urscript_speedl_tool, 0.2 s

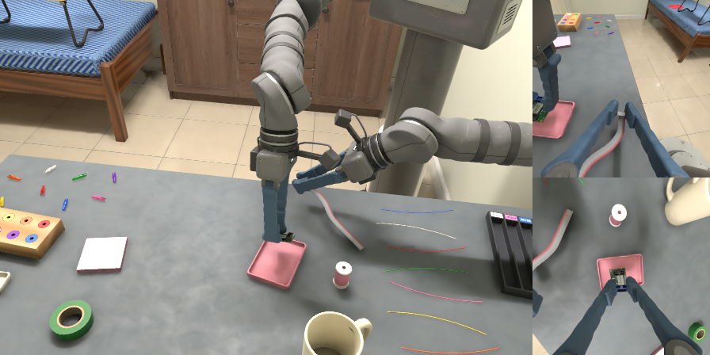R 33 566 544, 0 96 -27, -30 -26 -92, 19. L 94 569 685, -73 64 24, 38 9 92, 13. Camera 629, 2 63 78, 100 -3 0

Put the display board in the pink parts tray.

speedl(in_tool([0.007, -0.009, 0.071, -0.06, -0.21, -0.11]), a=5) # right
rq_move(255) # right
speedl(in_tool([-0.085, -0.013, 0.020, 0.09, 0.03, -0.06]), a=5) # left
rq_move(255) # left
